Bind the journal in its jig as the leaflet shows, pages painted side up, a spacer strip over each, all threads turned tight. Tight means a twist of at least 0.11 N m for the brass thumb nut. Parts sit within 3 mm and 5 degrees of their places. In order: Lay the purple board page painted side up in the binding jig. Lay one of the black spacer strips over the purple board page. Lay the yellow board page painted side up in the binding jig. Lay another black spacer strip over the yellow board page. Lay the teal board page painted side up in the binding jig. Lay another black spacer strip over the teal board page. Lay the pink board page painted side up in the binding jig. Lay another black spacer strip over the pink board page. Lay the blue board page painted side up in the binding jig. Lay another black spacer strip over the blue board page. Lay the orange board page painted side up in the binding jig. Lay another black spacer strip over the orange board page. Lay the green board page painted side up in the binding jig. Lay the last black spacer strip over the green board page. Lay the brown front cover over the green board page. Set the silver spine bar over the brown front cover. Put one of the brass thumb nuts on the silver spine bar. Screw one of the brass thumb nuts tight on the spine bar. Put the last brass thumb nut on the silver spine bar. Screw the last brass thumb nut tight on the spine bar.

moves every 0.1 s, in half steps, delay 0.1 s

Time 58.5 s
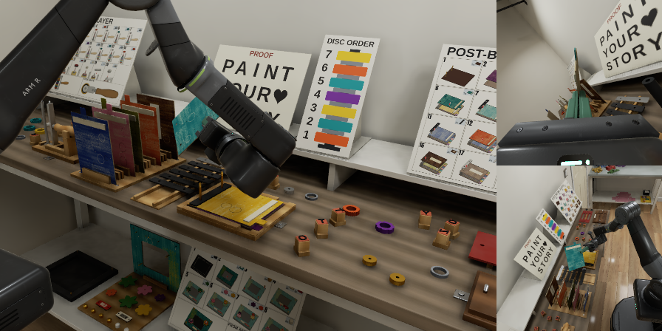C522 R482572488461485591567564539001e461498422

R512508423490534549500
R512510423490534549500
R512512423490534551500
R515520426490534551500
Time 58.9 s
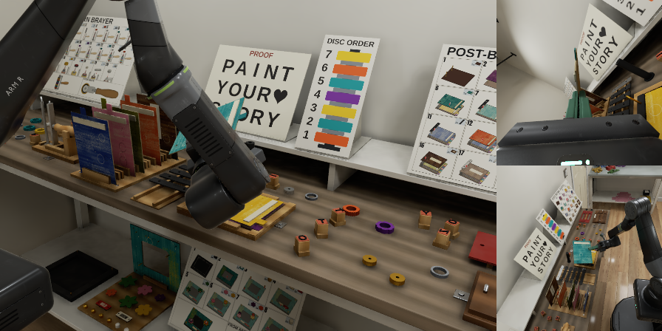C522 R486575471494484598545588518001e460494408

R520532435490532547500
R528560463492528541500
R537584491493522533500
R535586509495516524500
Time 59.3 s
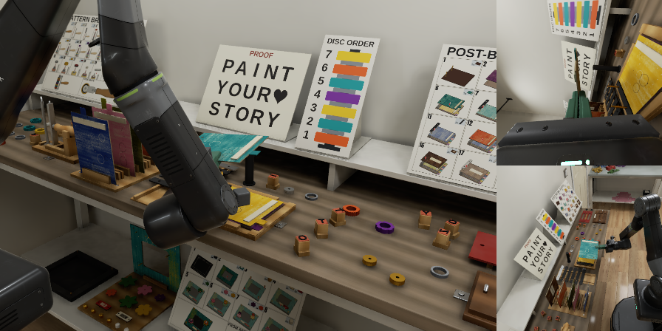C522 R490583458522494597513599504001e460494398

R528572514495510513500
R514550511497506505500
R503530505
R498512502500500500500
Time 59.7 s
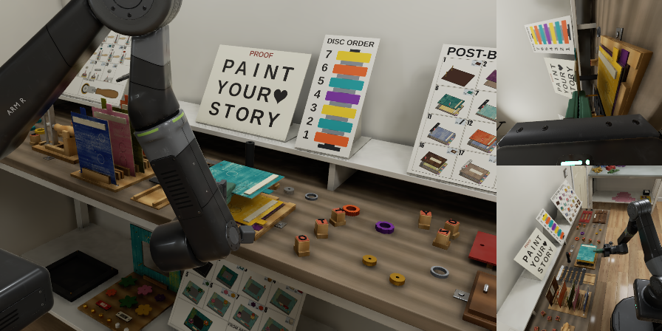C522 R497599460531500595500600500001e469505400

R498502500
hold
hold
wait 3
R498502502
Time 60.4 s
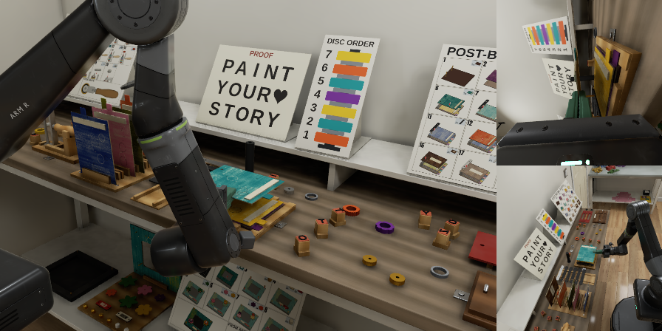C522 R497601460531500595500600500001e471507400

R498506502
R498508500
R498508500
R498506500
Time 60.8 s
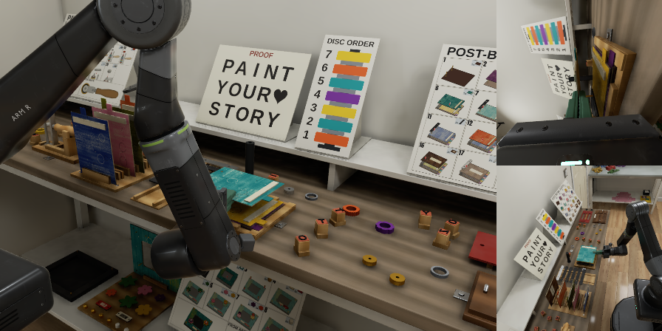C522 R497602460531500595500600500001e472508400

R498504500
hold
hold
hold
R498512502496500501500
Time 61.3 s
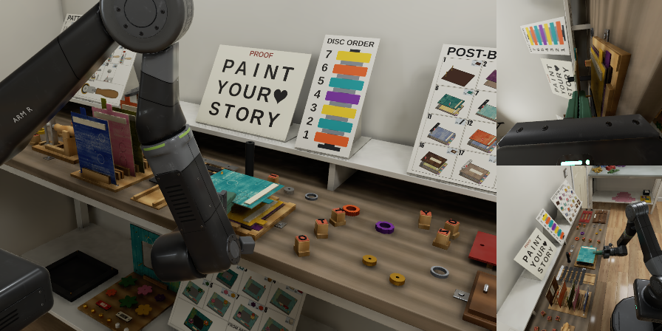C522 R497603460531500595500600500001e472509400

R498524502491500502500
R498526500491502502500
R498520500493502503510
R498512500495500503507
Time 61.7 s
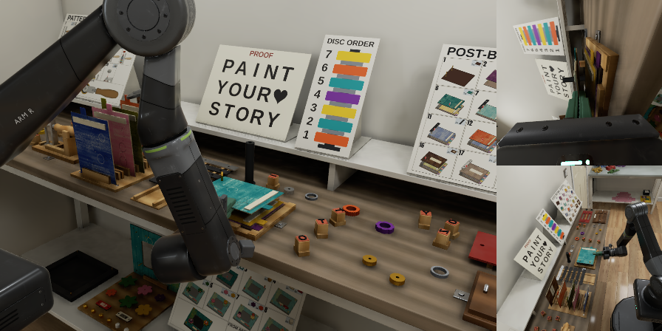C522 R497608460531505595499600496001e473511400

hold
hold
hold
hold
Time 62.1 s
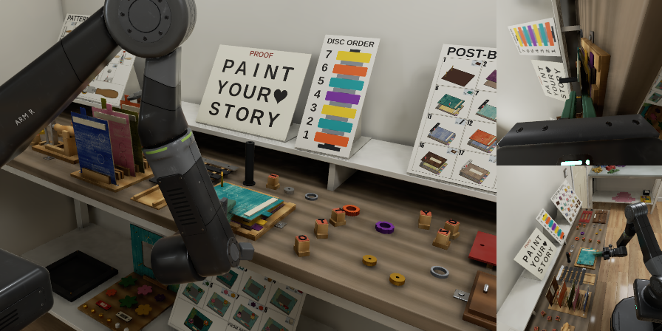C522 R497609460531507595497600494006e473511400

hold
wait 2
R493498484
R486494469500500498520
R480480459497494493500
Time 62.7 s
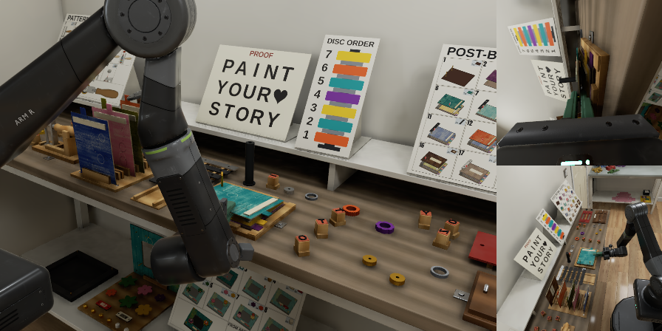C522 R497609459531507595497600493006e473511399

R474462458494488489500
R469432473490476480500
R465412493486462469500
R460420514483456464500
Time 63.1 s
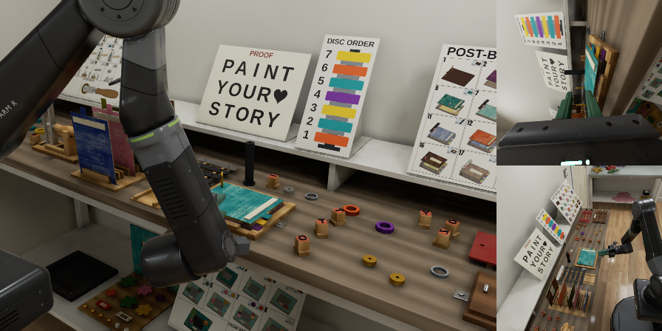C522 R492601451523509597507599489026e467502393

R459444530481454461500
R459470543481454461500
R459488549481454461500
R459494551482452460500
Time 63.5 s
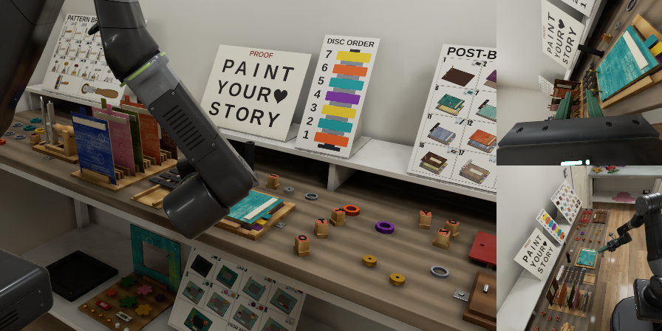C522 R483588456493520598540590484026e454488401

R457494550482452460500
R457496548481454461500
R460496547481454461500
R462496545479454461500
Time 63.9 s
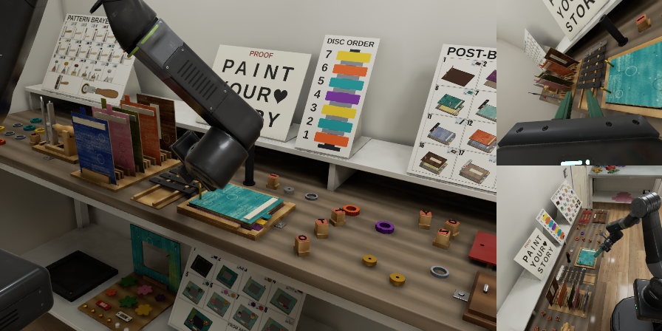C522 R474587467468540586569572493026e445482414

R464496546479454461500
R464496546482454460500
R464498544482456460500
R467500542481456461500
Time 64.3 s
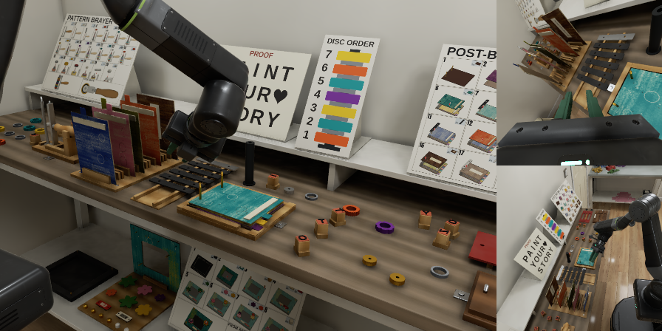C522 R466587477457563565587548512026e434477424

R469502541481454461500
R474508538481454461500
R481516535481454461500
R486528530481454461500
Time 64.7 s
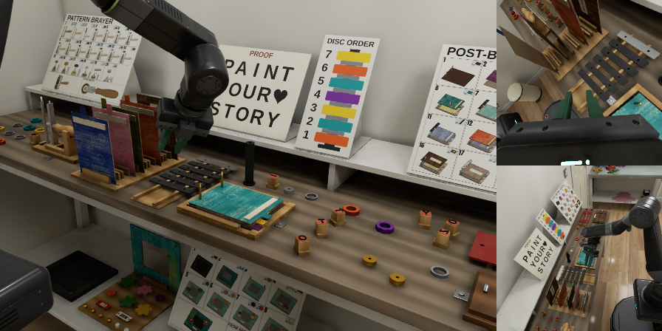C522 R460588486460583539589525538026e423474433

R490538527482456460500
R496546522482456460500
R500552518481456461500
R503550515483460466500
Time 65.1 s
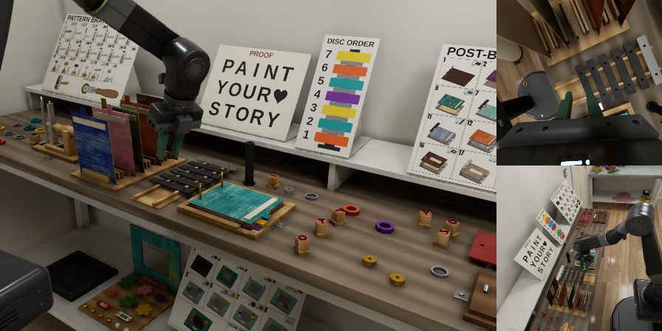C522 R458596493478596515575507565026e417475443

R502540511488466471500
R500528508492476478500
R501516504495486487500
R500508500
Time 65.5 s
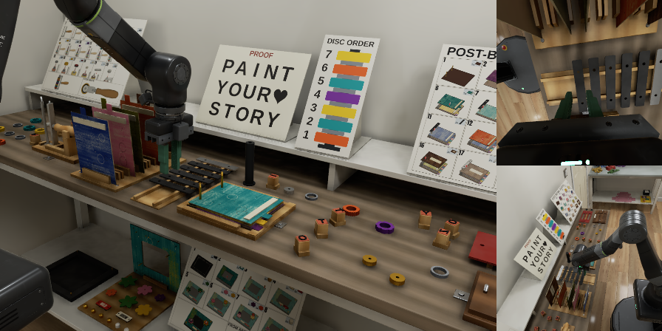C522 R459605496498600502557500582026e414479452

hold
hold
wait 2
R500498500
hold
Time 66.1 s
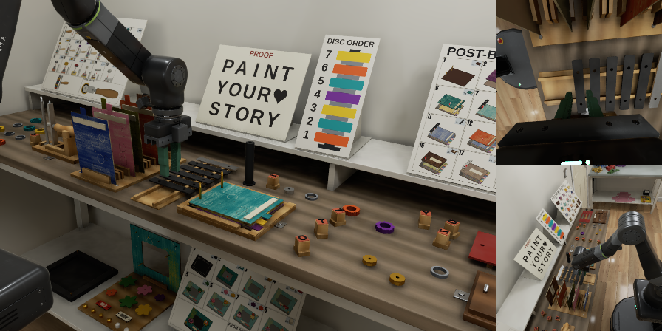C522 R459606496500600500555500584026e414479453

hold
hold
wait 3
R498508498
R498520498
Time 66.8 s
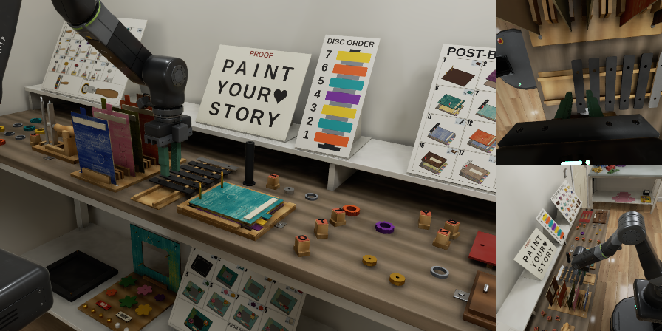C522 R459606496500600500555500584026e414479453

R498530498
R499536496
R499530496500500498500
R498518498
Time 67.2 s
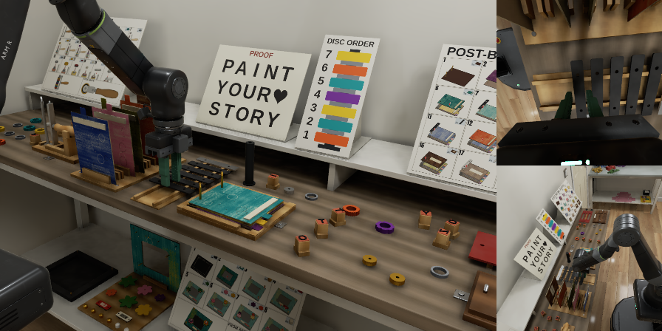C522 R459614496500600500555500584026e416482456

hold
R500500500500500500474
hold
hold
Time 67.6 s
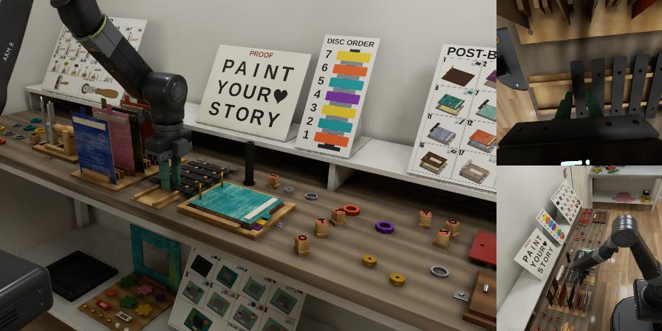C522 R459615496500600500555500584026e417483458

R498500498
hold
hold
R498482498
R500466498500496500500
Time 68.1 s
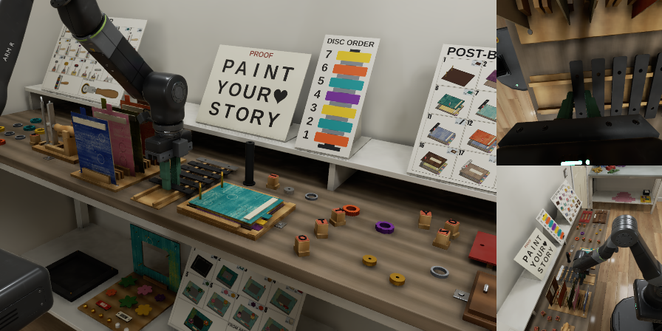C522 R459615496500600500555500584021e417483458

R509454494500480500500
R518448489500462500500
R526454485500450500500
R530462484500444500500
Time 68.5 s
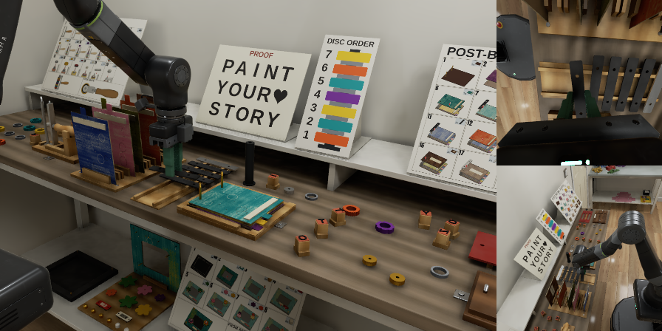C522 R462605494500600501537499593021e415479452

R530468482498440500500
R530472482498440500500
R528478483500440500500
R528486483500440500500
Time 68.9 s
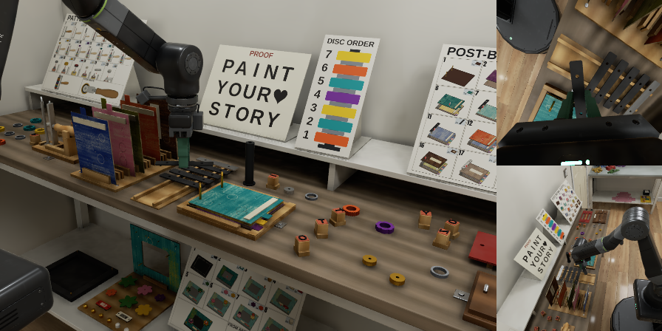C522 R469598491500600500492500600021e416477448

R526496483500440500500
R526504483500440500500
R524508484500440498500
R524512484500442498500
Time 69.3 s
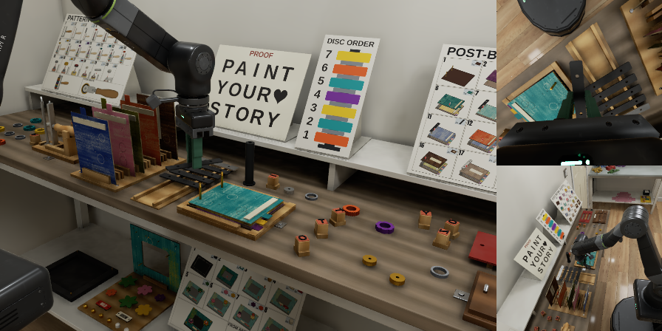C522 R475598487500600500448500586021e419478446

R521512486500446500500
R519510488500454500500
R512506490500468498500
R507504495500480498500
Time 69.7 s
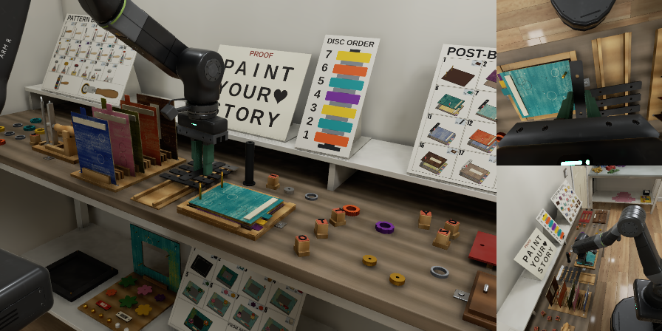C522 R480601485500600500420500560021e423479446

R502500498500490500500
hold
hold
hold
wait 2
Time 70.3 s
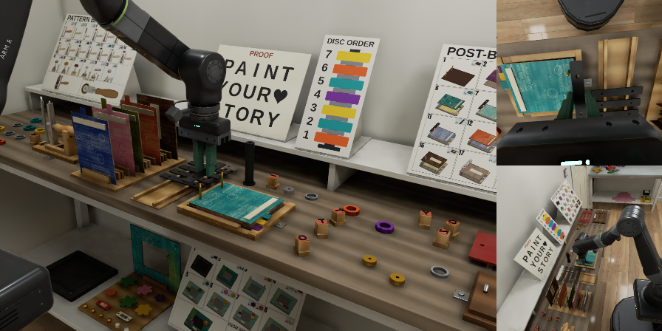C522 R481601484500600500416500555021e424480446

hold
R508500491
R517502485
R517506485
R511508488
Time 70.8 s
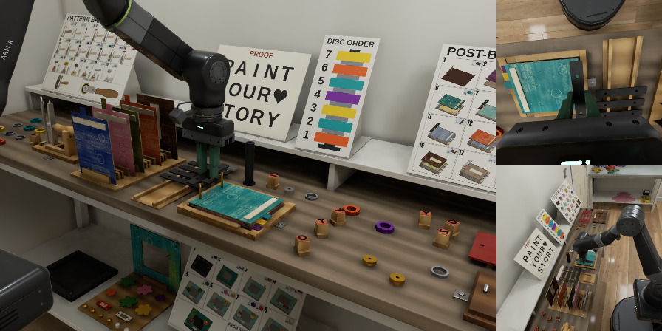C522 R484602483500600501416500555021e425480446

R503510495
R500508498
hold
hold
